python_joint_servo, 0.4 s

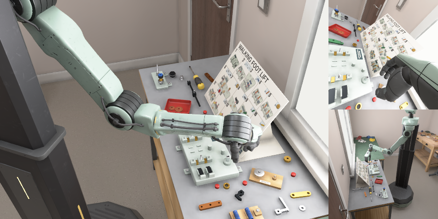R joints 91 31 72 38 -94 -74, 200 -584 128, 3 1 -100, 98 -19 2, 42, tips 19 26 149, 31 87 150, 8 86 150, -13 49 80. Torso joints 735. Base. Camera -578 -664 965, 70 31 -65, 37 -93 -5
arm.servo_j([1.589, 0.535, 1.249, 0.662, -1.641, -1.296])
arm.gripper.move(0.042)
arm.move_thumb(0.019, 0.026, 0.149)
arm.move_index(0.031, 0.087, 0.150)
arm.move_middle(0.008, 0.086, 0.150)
arm.move_ring(-0.013, 0.049, 0.080)
torso.move(0.735)
base.move(0.000, 0.000, 0.000)

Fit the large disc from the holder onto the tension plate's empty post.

arm.servo_j([1.552, 0.693, 0.908, 0.641, -1.384, -1.281])
arm.move_ring(-0.013, 0.048, 0.079)
